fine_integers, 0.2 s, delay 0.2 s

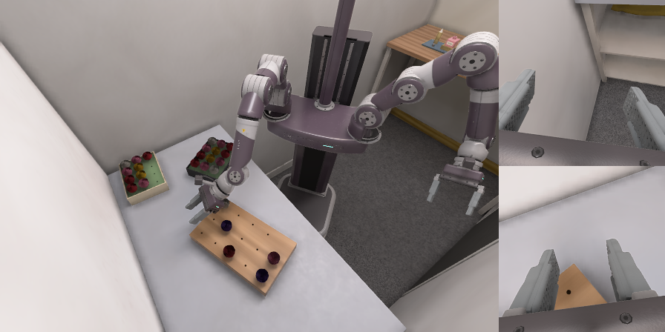R 625 -298 136, 57 -58 -58, -71 -70 0, 52. L 304 484 175, 75 -8 -66, -40 -85 -35, 94. Base. Camera 929 93 904, -57 -29 -77, -39 92 -5
62504,-29763,13575,23195,-9684,12001,5154,30382,48412,17532,-26064,7908,-12206,9400,0,0,0

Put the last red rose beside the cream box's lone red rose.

65174,-19955,13088,24617,-7636,12628,5154,30383,48405,17534,-26047,7914,-12222,9400,0,1,0
